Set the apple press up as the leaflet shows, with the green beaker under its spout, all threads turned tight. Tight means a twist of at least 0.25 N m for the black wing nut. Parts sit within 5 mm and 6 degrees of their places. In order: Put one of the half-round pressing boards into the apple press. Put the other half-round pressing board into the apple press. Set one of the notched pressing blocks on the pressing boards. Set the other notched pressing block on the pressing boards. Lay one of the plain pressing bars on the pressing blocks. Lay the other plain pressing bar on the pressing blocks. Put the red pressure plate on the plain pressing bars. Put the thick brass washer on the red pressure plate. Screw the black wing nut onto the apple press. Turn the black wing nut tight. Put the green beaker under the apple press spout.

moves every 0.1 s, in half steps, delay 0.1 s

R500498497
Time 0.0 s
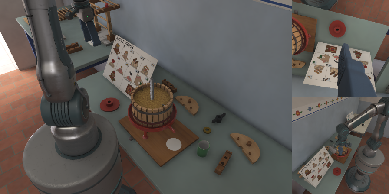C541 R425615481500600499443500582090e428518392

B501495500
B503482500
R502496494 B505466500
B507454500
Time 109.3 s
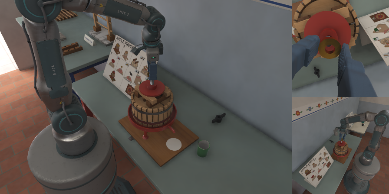C541 R497638449498599515491485598038e424539393

hold
hold
hold
R498498498
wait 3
R500502498
R500506496
R500510496
R500510498
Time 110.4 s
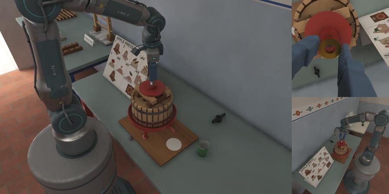C541 R497639448498599515491485598038e424539393

R500510500
R498512500
R498520500
R498526498
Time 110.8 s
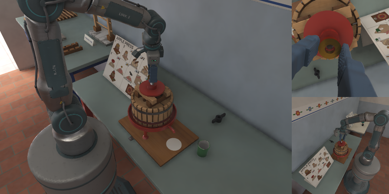C541 R497642448498599515491485598038e425539394

R498530498
R498528498
R498520498
R498512500
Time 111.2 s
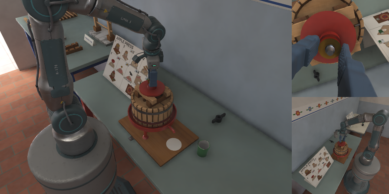C541 R497649448498599515491485598038e428540395

hold
hold
R498500500500500500512
hold
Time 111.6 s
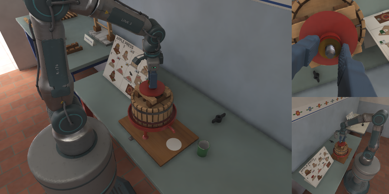C541 R497649448498599515491485598038e428540395

hold
hold
hold
R498494502
R498490504
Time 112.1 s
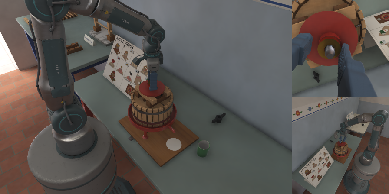C541 R497650448498599515491485598050e428540395

R498476504
R498462500
R504444498500498498500
R514440499
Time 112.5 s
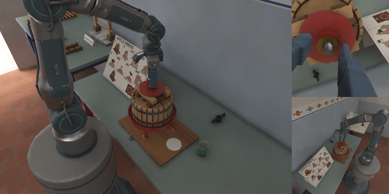C541 R497646449498599515491485598050e426539394

R536464502498494500500
R560500505496490500500
R586536508494486497500
R600556508494484497500
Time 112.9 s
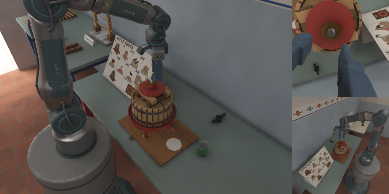C541 R504639450499599514486486598050e430540396

R602568507496484497500
R603572506496484497497
R599576508495484495500
R597578509495484495500
